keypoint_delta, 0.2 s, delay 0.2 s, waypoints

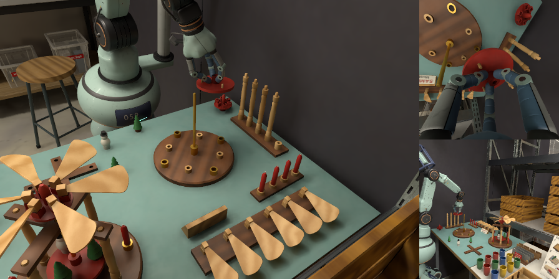R 21 384 778, 34 93 12, 84 -36 40, 17, tips 0 -11 146, 14 10 146, -17 12 147. Base. Camera 1432, 2 62 78, 100 -4 0

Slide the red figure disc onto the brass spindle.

R447465466538486482514494454t500498500i488500495m515497494 B499500500
